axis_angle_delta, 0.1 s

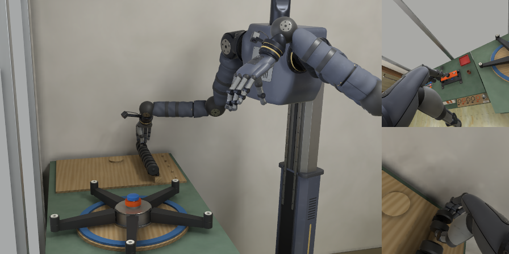R 288 -674 92, -1 0 -100, -28 -96 0, 44, tips 16 19 124, 21 78 125, 4 78 125, -13 77 122, -27 75 109. L 440 329 509, 0 0 -100, -100 0 0, 96, tips 15 12 123, 21 -106 124, 4 -106 125, -13 -107 122, -28 -104 102. Base. Camera 1241 1353 796, -50 -82 -27, -86 52 2

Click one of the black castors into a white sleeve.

right position: 0.2 0.6 3.3; rotation: -0.08 -0.20 0.98 1.3; gripper: 2.9; thumb: 0.2 3.3 -1.1; index: 0.0 -2.1 -0.5; middle: 0.0 -1.2 -0.3; ring: 0.1 -0.5 -0.1; little: 0.0 -0.3 0.0
left position: 0.0 0.0 0.0; thumb: 0.0 0.0 0.0
base: 0.0 0.0 0.0
